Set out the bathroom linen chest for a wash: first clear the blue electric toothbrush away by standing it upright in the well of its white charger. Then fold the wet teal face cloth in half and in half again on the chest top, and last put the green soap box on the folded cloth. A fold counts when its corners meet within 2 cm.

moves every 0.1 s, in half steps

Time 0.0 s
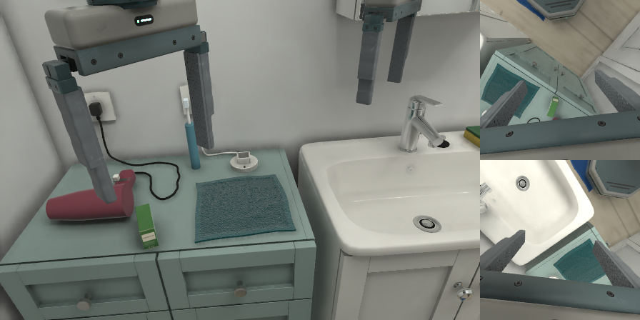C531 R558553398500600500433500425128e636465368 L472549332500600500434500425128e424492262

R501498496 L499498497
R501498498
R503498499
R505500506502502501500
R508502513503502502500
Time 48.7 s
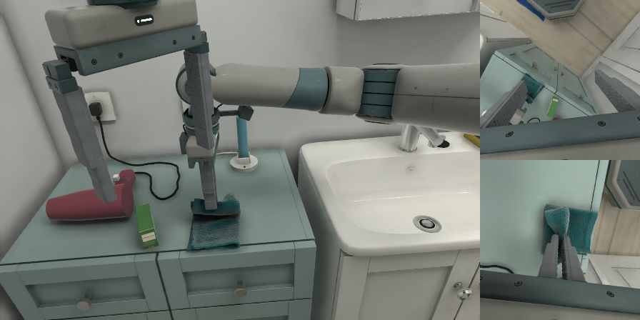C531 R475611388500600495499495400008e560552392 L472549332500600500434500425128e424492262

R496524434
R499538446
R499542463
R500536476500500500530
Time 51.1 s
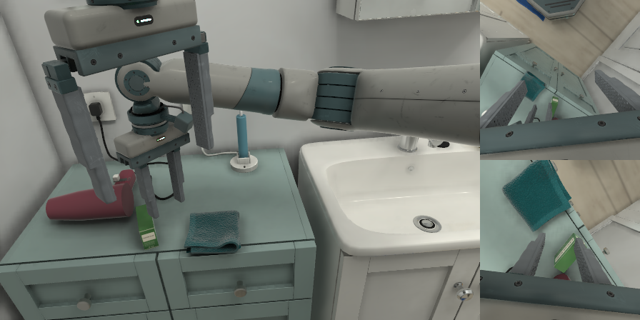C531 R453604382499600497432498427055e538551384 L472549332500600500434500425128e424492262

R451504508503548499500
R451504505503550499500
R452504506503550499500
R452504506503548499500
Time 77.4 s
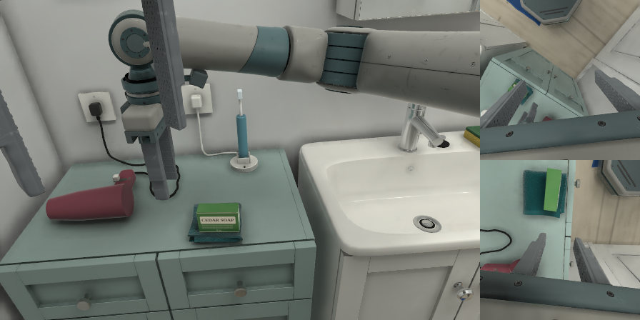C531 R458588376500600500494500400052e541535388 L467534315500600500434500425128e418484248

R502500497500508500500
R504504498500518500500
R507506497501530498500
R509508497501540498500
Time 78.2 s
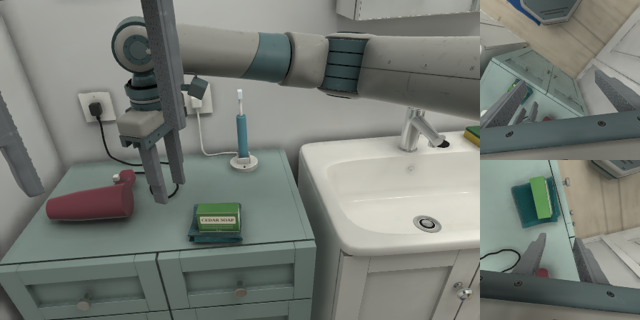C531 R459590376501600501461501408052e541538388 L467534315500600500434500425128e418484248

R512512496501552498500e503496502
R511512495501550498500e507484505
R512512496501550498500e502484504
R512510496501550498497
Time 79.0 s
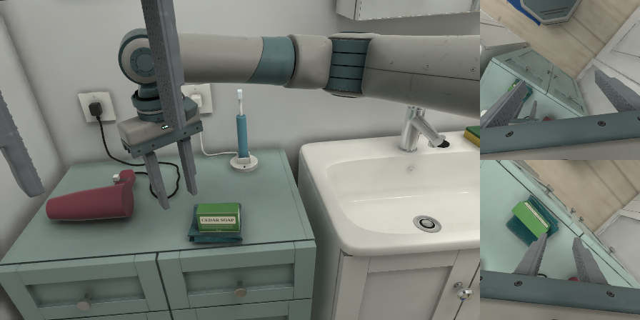C531 R463594375504600501419503442049e543538389 L467534315500600500434500425128e418484248

R512512496501552498500
R512512496501550498500
R512514496503550499500
R511514495502550501500
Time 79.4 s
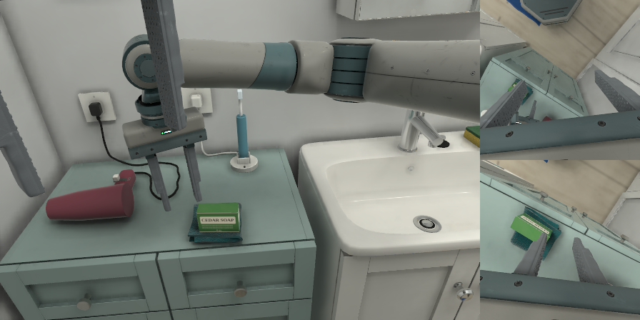C531 R464596375505600500406505466049e544540389 L467534315500600500434500425128e418484248

R512514494500552500500e503512499
R511516495500552500500
R511520495501552498500
R511524495501550498500
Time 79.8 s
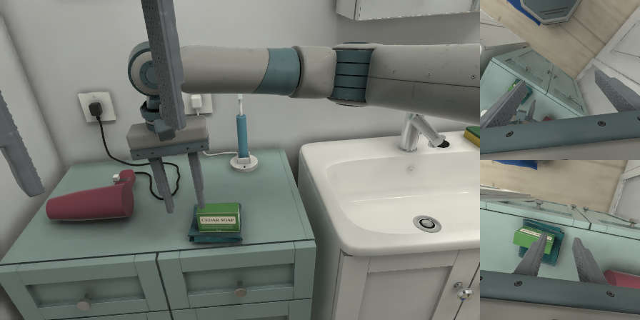C531 R466599375505600500400505494049e546542389 L467534315500600500434500425128e418484248

R509532497501550498500
R510542500501550498500
R509560501501542498500
R506572502501534498500
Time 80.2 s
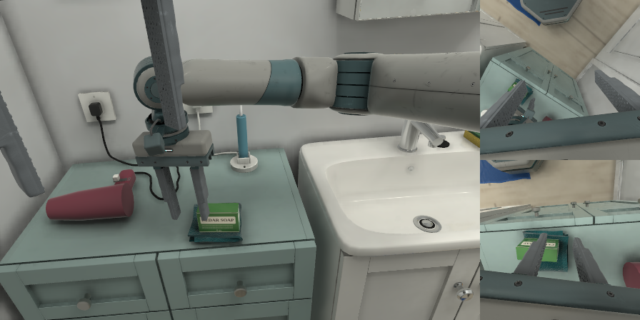C531 R467605374506600499402506520049e547547389 L467534315500600500434500425128e418484248

R503570502500522500500
R502560501500516500500
R500538500
hold
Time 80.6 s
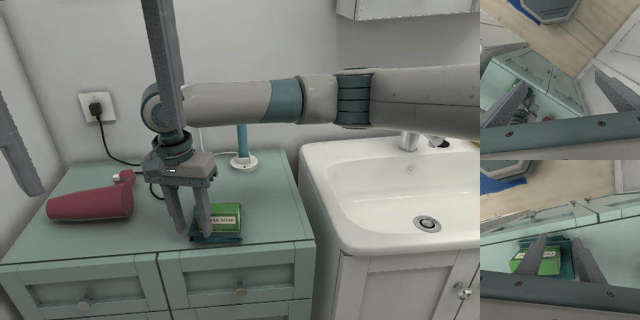C531 R468616375506600498405507531049e547552387 L467534315500600500434500425128e418484248

hold
R501500498
hold
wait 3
R501502498
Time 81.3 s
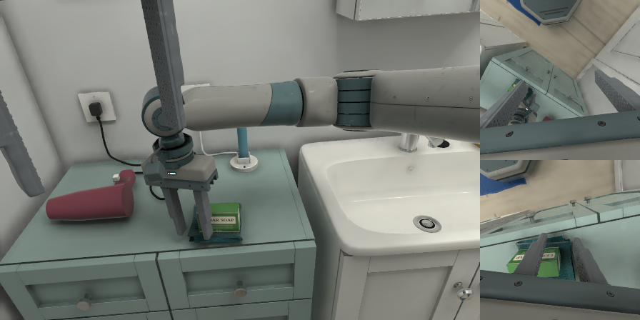C531 R467617375506600498405507531049e548553387 L467534315500600500434500425128e418484248

R498508499
R498512499e492500497
R498514499
R498512499
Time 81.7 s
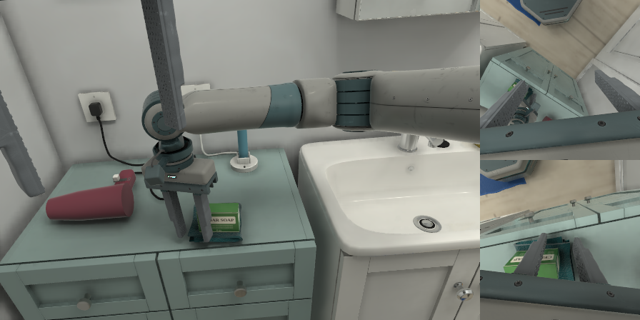C531 R467619375506600498405507531049e547553387 L467534315500600500434500425128e418484248

R498512499
R499514497
R499514497
R501512498
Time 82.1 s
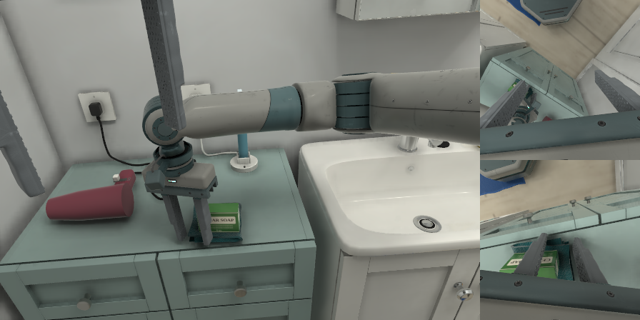C531 R467621375506600498405507531049e547554387 L467534315500600500434500425128e418484248

R501510498
R501508498
R501508498
R499506497
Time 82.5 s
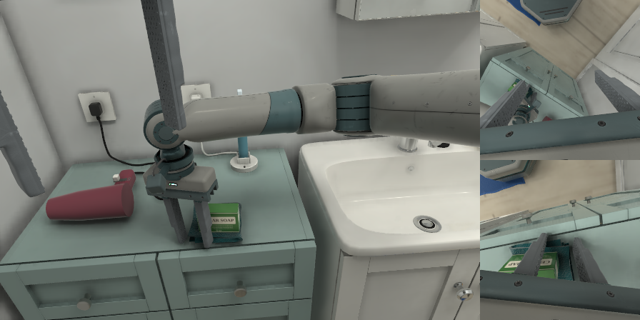C531 R467623375506600498405507531049e547555387 L467534315500600500434500425128e418484248

R501506498
R501506498
R501504498
hold
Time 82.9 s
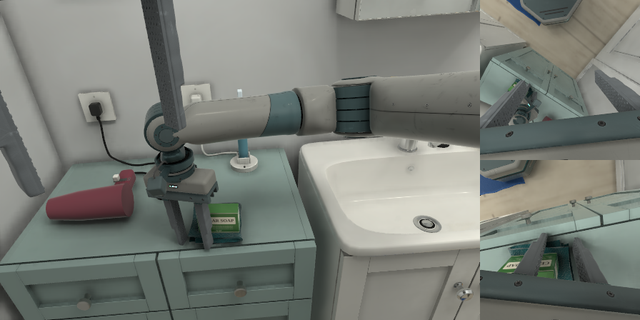C531 R467624375506600498405507531049e547556386 L467534315500600500434500425128e418484248

hold
hold
hold
hold
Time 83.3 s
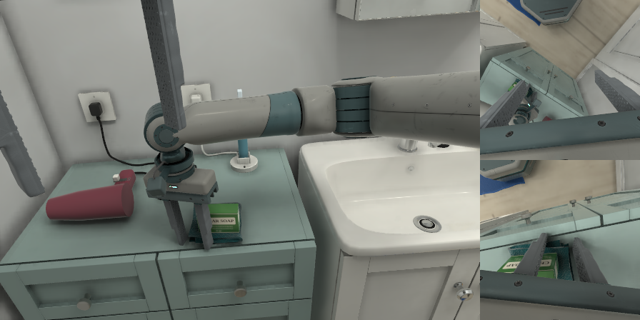C531 R467624375506600498405507531049e547556386 L467534315500600500434500425128e418484248

hold
R501500498
hold
hold
R502500497501502506500
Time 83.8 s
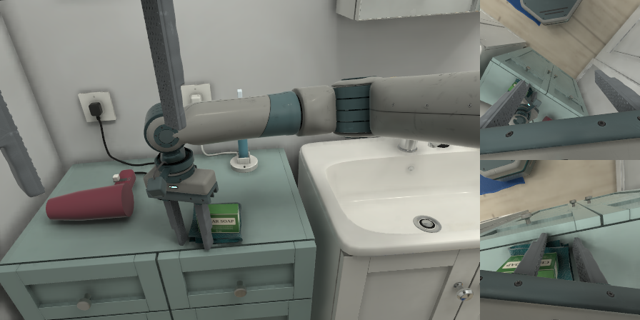C531 R467624375506600498405507531049e547556386 L467534315500600500434500425128e418484248

R502500497503502509491
R501500498
R499500497503500507492
R497500498
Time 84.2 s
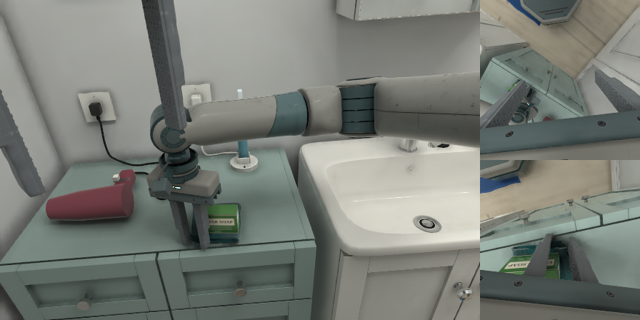C531 R467624375502600500405502532032e549556387 L468534315500600500434500425128e418484248

R496500499501500503490
R494500498
R496500499500500500500
hold
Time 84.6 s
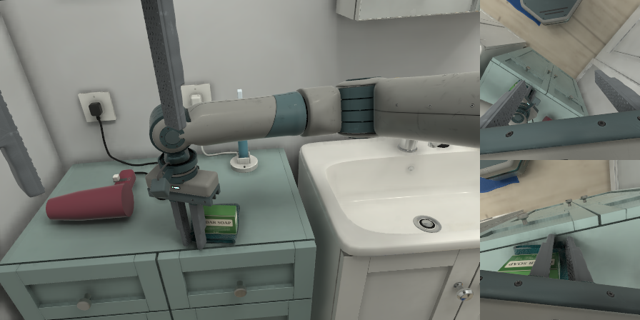C531 R466624375502600500405502532022e549556387 L467534315500600500434500425128e418484248

hold
hold
R496500499500500500510
R493500500
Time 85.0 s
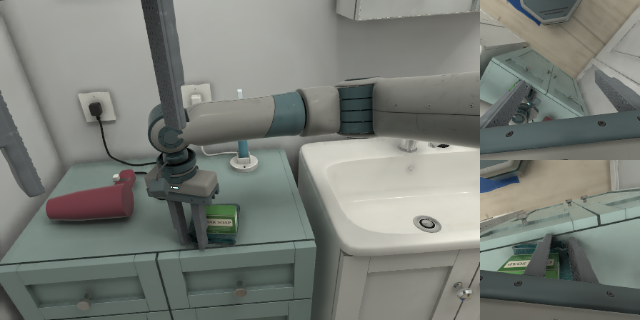C531 R466624376502600500405502532032e549556387 L467534315500600500434500425128e418484248

R493494500
R495486497
R497472493
R498456492501500503509
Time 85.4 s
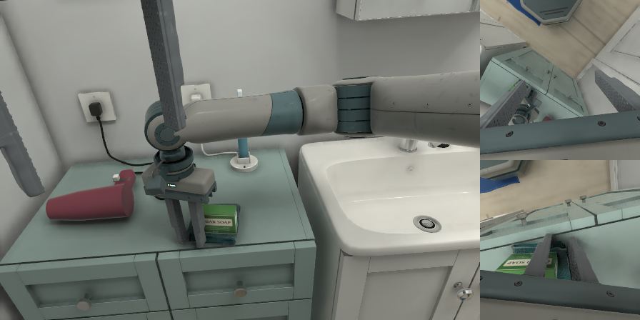C531 R465622375503600499405503532041e548556387 L467534315500600500434500425128e418484248

R500430490
R501408488500500500507
R501390488e486444510
R502386487500500500504
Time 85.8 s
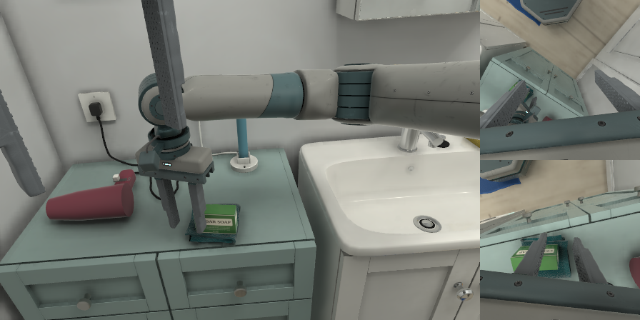C531 R465608374502600500405502532052e547550388 L467534315500600500434500425128e418484248

R501396488
R502416489
R502446494
hold
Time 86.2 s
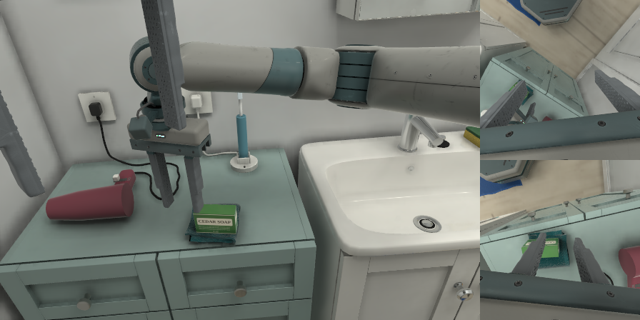C531 R465596373501600500405501532052e546543389 L467534315500600500434500425128e418484248

hold
hold
hold
R498474506e492462504
R494452515e491444506
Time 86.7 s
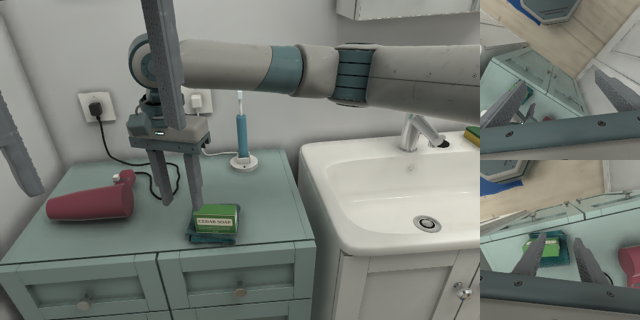C531 R465595373502600499405502532052e546542389 L467534315500600500434500425128e418484248

R491430523
R492428526
R495444518
hold
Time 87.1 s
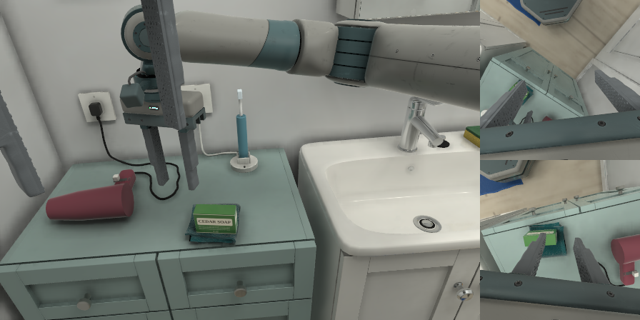C531 R463585377501600499405501532052e545533390 L467534315500600500434500425128e418484248

hold
hold
hold
hold
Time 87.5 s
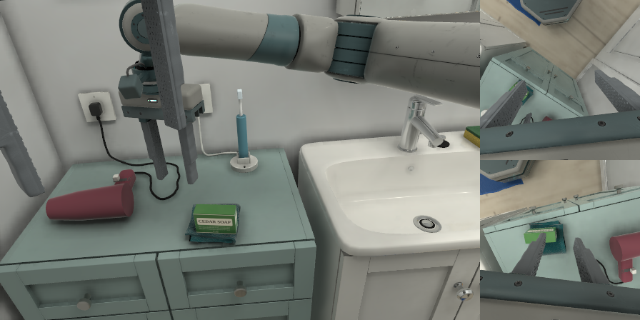C531 R463584377501600499405502532052e545532390 L467534315500600500434500425128e418484248

hold
hold
hold
hold
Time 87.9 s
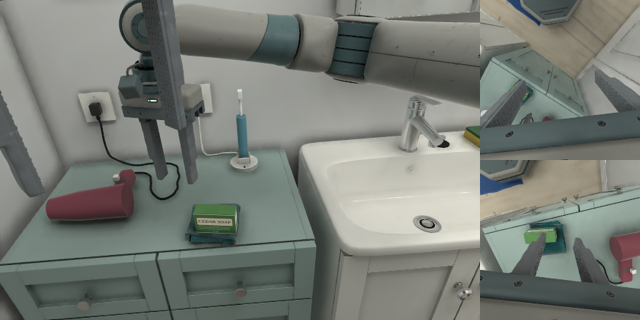C531 R463584377501600499405502532052e545532390 L467534315500600500434500425128e418484248

hold
hold
hold
hold
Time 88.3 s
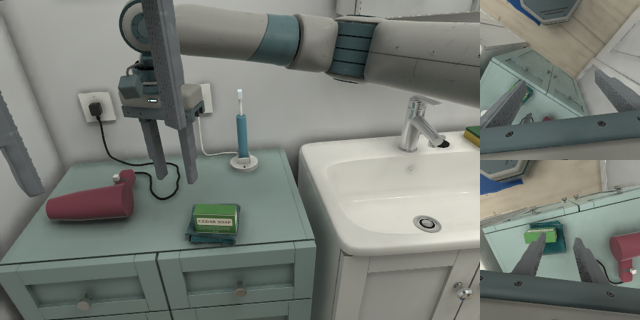C531 R463584377501600499405502532052e545532390 L467534315500600500434500425128e418484248

done
